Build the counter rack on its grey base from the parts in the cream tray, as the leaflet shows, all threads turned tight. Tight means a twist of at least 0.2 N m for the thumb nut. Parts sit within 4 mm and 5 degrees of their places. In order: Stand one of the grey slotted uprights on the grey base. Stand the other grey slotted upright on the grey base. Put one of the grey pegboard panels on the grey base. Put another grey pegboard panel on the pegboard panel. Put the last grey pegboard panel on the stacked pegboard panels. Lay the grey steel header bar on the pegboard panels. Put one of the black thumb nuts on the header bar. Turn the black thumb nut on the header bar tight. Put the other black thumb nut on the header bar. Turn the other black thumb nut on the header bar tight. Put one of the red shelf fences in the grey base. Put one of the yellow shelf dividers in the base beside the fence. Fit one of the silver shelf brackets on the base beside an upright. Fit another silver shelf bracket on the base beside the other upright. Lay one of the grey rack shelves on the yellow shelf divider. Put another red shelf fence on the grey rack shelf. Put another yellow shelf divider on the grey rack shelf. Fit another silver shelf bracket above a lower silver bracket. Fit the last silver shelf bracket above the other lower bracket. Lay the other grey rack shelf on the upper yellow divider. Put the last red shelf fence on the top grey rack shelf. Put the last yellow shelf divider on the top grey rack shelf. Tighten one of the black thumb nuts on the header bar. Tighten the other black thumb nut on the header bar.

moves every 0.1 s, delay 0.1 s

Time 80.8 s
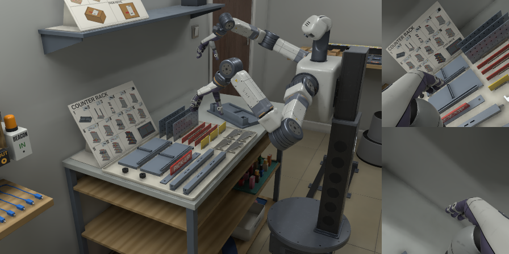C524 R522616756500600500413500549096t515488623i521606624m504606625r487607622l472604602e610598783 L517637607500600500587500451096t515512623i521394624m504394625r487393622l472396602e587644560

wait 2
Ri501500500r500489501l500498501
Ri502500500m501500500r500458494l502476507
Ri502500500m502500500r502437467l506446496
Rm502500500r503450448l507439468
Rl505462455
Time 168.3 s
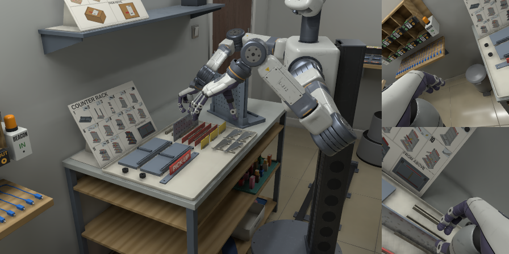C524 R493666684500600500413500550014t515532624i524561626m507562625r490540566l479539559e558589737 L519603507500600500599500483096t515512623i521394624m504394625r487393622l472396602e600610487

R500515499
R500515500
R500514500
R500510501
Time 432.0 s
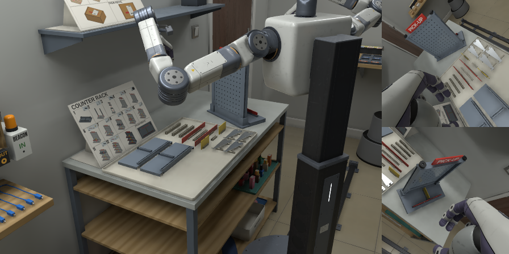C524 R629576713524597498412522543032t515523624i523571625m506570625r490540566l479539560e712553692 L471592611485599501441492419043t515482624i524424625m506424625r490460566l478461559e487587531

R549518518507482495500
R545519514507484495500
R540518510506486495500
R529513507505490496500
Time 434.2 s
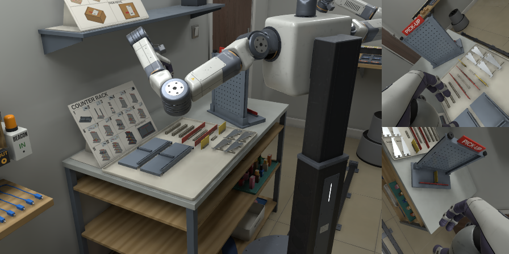C524 R655586722530594518405527518032t515523624i523571625m506570625r490540566l479539560e727566674 L471611616500600505436504423043t515482624i524424625m506424625r490460566l478461559e489598534

L513542523502507492500e504526518
L518544527503508492500e504527521
L523545531503509492500e504526523
L528545533503511492500e504526527
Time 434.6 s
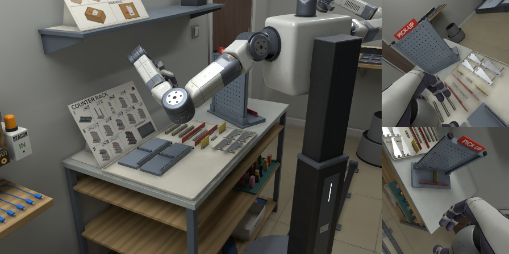C524 R654586722530594518405527518032t515523624i523571625m506570625r490540566l479539560e727566674 L476627625511599507430513429043t515482624i524424625m506424625r490460566l478461559e490608541

L533544536503512492500e504525531
L537543538503514493500e504523533
L542540539503515495500e504521536
L546537539503516496500e504518538
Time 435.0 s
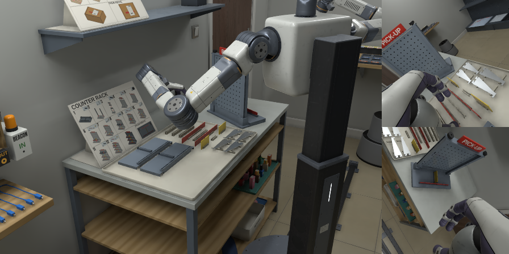C524 R655586722530594518405527518032t515523624i523571625m506570625r490540566l479539560e727566674 L489645639523597507422523442043t515482624i524424625m506424625r490460566l478461559e492618553

L549535539503517497500e504516539
L551532536503518498500e504513541
L553530534503519499500e504510542
L552527531503520501500e504507542
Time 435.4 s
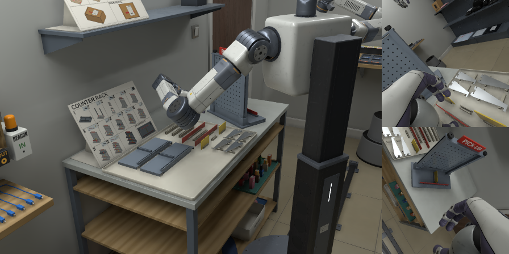C524 R655586722530594518405527518032t515523624i523571625m506570625r490540566l479539560e727566674 L509659654529596504412529463043t515482624i524424625m506424625r490460566l478461559e493625569

L551525528503520502500e504504543
L549523524504520503500e504501542
R500500500 L544521520503519505500e504498540
L540520516503519506500e504496539
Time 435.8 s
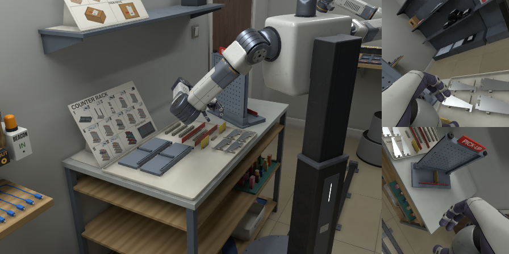C524 R655586722530594518405527518032t515523624i523571625m506570625r490540566l479539560e727566674 L529669665528596500404528490043t515482624i524424625m506424625r490460566l478461559e495626586

L536518514503519506500e504494537
L531517511503518506500e504493535
L525516509503517507500e504491532
L520515507503516507500e505491529
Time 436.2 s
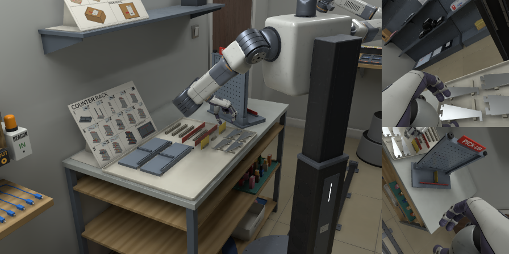C524 R654586722530594518405527518032t515523624i523571625m506570625r490540566l479539560e727566674 L543677671519598498403519516043t515482624i524424625m506424625r490460566l478461559e497624601

L516514505503515507500e505490527
L512512504502513507500e504491523
L508510503502511507500e503491520
L505509503502510506500e503492517
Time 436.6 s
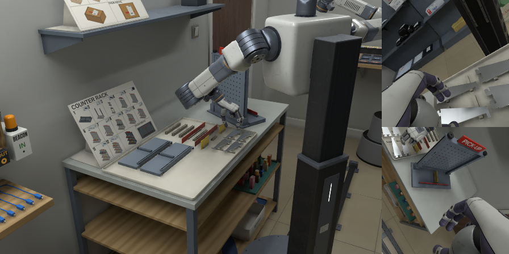C524 R654586722530594518405527518032t515523624i523571625m506570625r490540566l479539560e727566674 L549683673509600498407509536043t515482624i524424625m506424625r490460566l478461559e498621612

L503507502501508505500e503492514
L502506502501507504500e502494511
L501503501501505503500e501496508
L500502500
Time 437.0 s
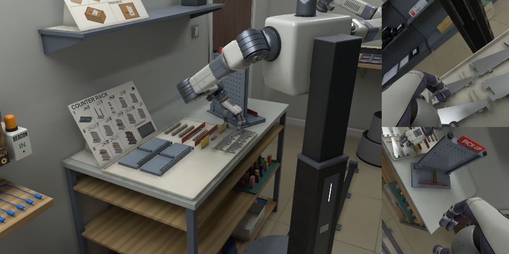C524 R654586722530594518405527518032t515523624i523571625m506570625r490540566l479539560e727566674 L551686674502600500412502547043t515482624i524424625m506424625r490460566l478461559e500618618

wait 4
L501500500
hold
hold
hold
L500503500
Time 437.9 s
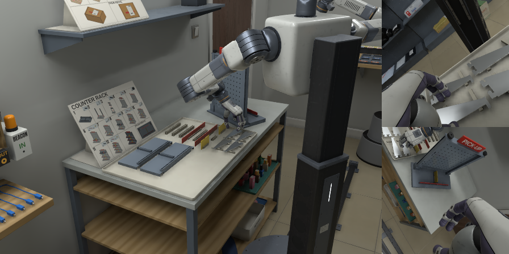C524 R654586722530594518405527518032t515523624i523571625m506570625r490540566l479539560e727566674 L551686674500600500413500549043t515482624i524424625m506424625r490460566l478461559e500617618

L500507500
L500511500
L501514500500501501500
L501514500
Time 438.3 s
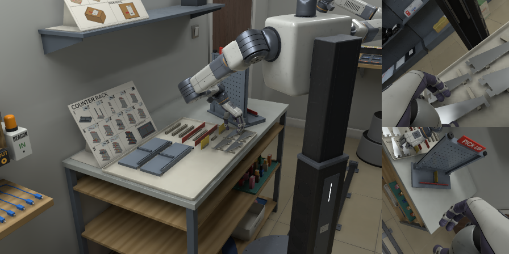C524 R654586722530594518405527518032t515523624i523571625m506570625r490540566l479539560e727566674 L551689674500600500413500549043t515482624i524424625m506424625r490460566l478461559e501618619

L500512500
L500509500
L500507501
hold
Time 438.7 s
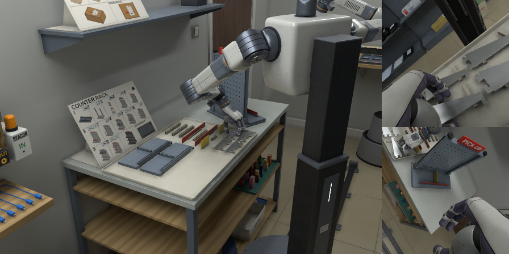C524 R654586722530594518405527518032t515523624i523571625m506570625r490540566l479539560e727566674 L551694674499600500413499550043t515482624i524424625m506424625r490460566l478461559e503620619

hold
hold
Lt500495500i500504500m500504500
hold
Li500504500m500504500
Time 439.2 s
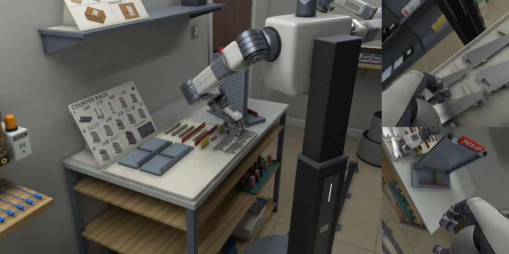C524 R655586722530594518405527518032t515523624i523571625m506570625r490540566l479539560e727566674 L551694674500600500413500550039t515481624i524426625m506426625r490460566l478461559e503620619

Lt500496500i500504500m500504500
Li500504500m500504500
Lt500497500i500504500m500504500
Lt500501500i500504500m500499500
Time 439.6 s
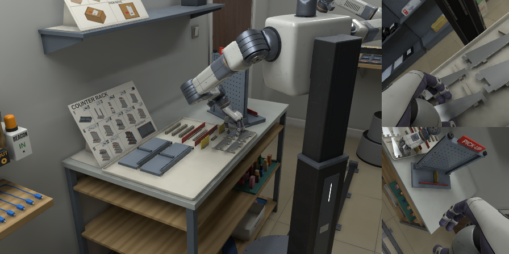C524 R655586722530594518405527518032t515523624i523571625m506570625r490540566l479539560e727566674 L551694674499600500413499550032t515478624i524430625m506431625r490460566l478461559e503620619

Li500504500m500499500
Li500504500
Li500505500
Li500505500
Li500505500
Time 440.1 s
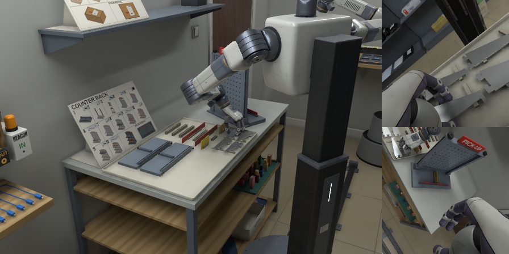C524 R655586722530594518405527518032t515523624i523571625m506570625r490540566l479539560e727566674 L551694674500600500413500550031t515478624i524434625m506430625r490460566l478461559e503620619

Li500506500
Li500506500
Lt500495500i499502499m500502500
Lt501488498i499504498m500505499r500500498l501500498
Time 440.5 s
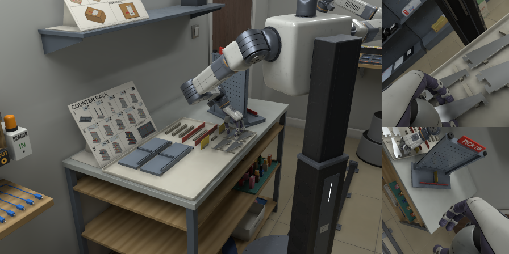C524 R655586722530594518405527518032t515523624i523571625m506570625r490540566l479539560e727566674 L552694674500600500413500550030t515480624i524438626m506430625r490460566l478461559e503620620

Lt502482496i498507497m500507498r500500497
Lt502483496i498509497m500506498l501500497
Lt501483496i498511497m500508498r500500497
L499502500r500500497l501500498
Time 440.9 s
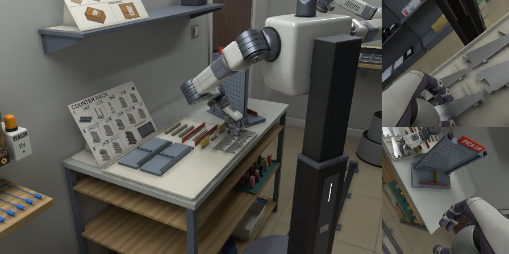C524 R655586722530594518405527518032t515523624i523571625m506570625r490540566l479539560e727566674 L551694674500600500413500550026t515476624i524437625m506432625r490460563l479461557e503620619

Lr500500497l500500498
Lt502483496r500500497l500500498
hold
Lr500499497l500499498
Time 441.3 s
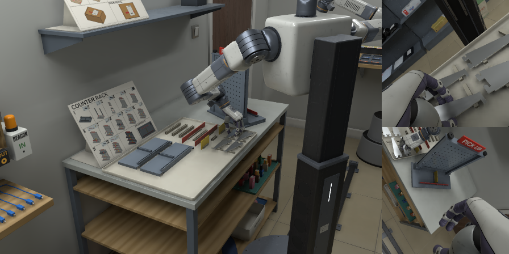C524 R655586722530594518405527518032t515523624i523571625m506570625r490540566l479539560e727566674 L551694674500600500413500550026t515476624i524438626m507433625r491460559l479461554e503620619

L499500500
L499498500
L499493500r499499499l500499499
L500486500t501488498i499508498m499504499l500499499
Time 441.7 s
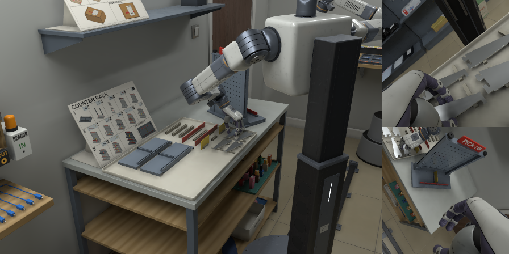C524 R654586722530594518405527518032t515523624i523571625m506570625r490540566l479539560e727566674 L551693674499600500413499550026t515476624i524438626m507433625r491459557l479460552e503620619

L501484500m499504498r499499499
L501488500r500499499l500499499
L500493500r500498499
L500497500
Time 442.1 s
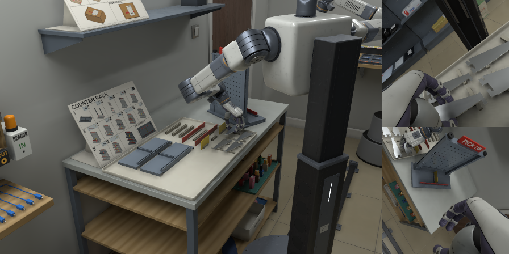C524 R655586722530594518405527518032t515523624i523571625m506570625r490540566l479539560e727566674 L551688674499600500413499550026t515477624i524438626m506433625r490457556l478458551e501618619

hold
hold
Lt502487497l501501502
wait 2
Ll501501501
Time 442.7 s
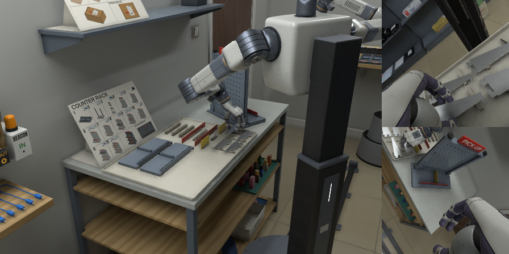C524 R655586722530594518405527518032t515523624i523571625m506570625r490540566l479539560e727566674 L551688674499600500413499550026t515477624i524438626m506433625r490456556l478459552e501618619

hold
Ll501501501
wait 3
R498496499500499499500t500504500i500496500m500495500 L500497501499498500500
R495491499501497499500 L500493502499497500500
R490482497502494498500t500504500i500496500m500495500 L499485503498493501500
R485474495503490496500t500504500i500496500m500496500 L499477504497490501500e491490500
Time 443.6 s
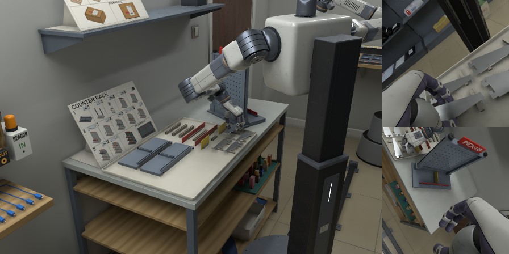C524 R654584722530593519405528516026t515526624i524568625m506567625r490540566l479539560e726566675 L551687674499600499412500548026t515477624i524438626m506433625r490456556l479460553e501618619

R479467493504487494500i500496500 L499469507496486502500
R475463492505484494500t500503499i500499499m500498499l500500499 L498463509496483502500
R473466491506482493500t501513496i499494498m500494497r500500498l500500498 L497461511495481502500
R472470490506481493500t500503500i500499500m500498500r499500500l501500500e477474523 L497460512495480502500
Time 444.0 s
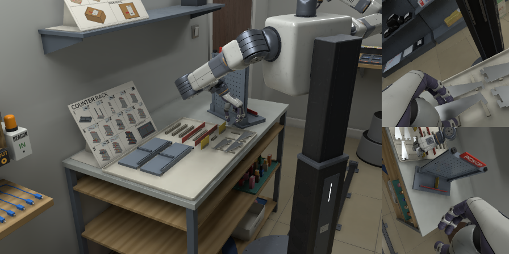C524 R646572720532590529406533502018t515530624i523563625m506563625r490540566l479539560e720559684 L551676677497600494405499532026t515477624i524438626m506433625r490456556l479460553e497614619

R472476490506481493500t501509498i500495500m500496499r500500499l500500499 L497461512494480503500
R472481490506482493500t501514495i499492498m500493497r500500497l500500497 L497462512494480503500
R471487489506481494500t499494502i500502501m500503501r500500501l500500501 L498463512495480502500
R471492490506481494500l500500502 L497464513495480502500
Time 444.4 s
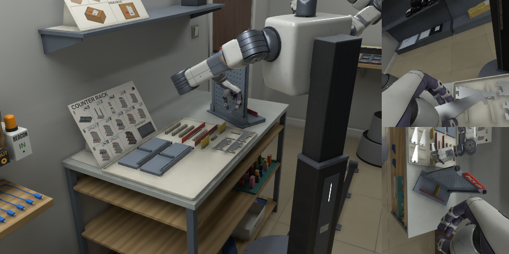C524 R635562717531584545411543482000t516542621i523558624m506557623r490540564l479539558e710549693 L550660681496599486400497505026t515477624i524438626m506433625r490456556l479460553e493609620

R471496490506481494500t499487504i501506502r500500502l500500502 L496464513495481502500e492482505
R471500489506481494500r500500501 L496465513495481503500
R471503488506481494500 L496466513495481503500
R470506488507481494500 L496467513495481503500
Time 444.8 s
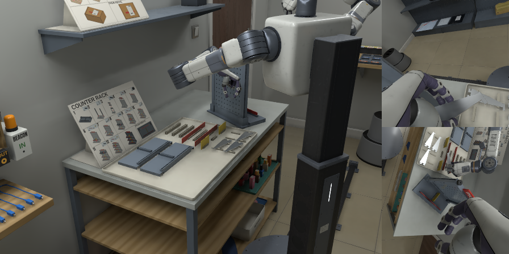C524 R623559713524577559423552464016t515531624i524562625m506562625r490540566l478539559e701543699 L548646686498598479402494479026t515477624i524438626m506433625r490456556l479460553e490602621

R470508489507481494500 L496467513495481503500
R470510489507481494500e477489510 L496468512495481503500
R470512488506481494500 L496468512495481502500
R470513488506481494500 L496469512495482502500
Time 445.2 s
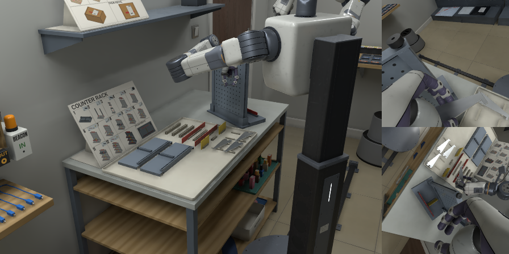C524 R610562709512568572441563450016t515531625i524563626m506562625r490540566l478539559e689538705 L547631691501596471413487452026t515477624i524438626m506433625r490456556l479460553e488594624

R470514487507481495500 L496469512496482503500
R469515488507481495500 L497470511496482503500
R469515488507481495500 L497470510496482503500
R468515487507481494500 L497470510495482503500
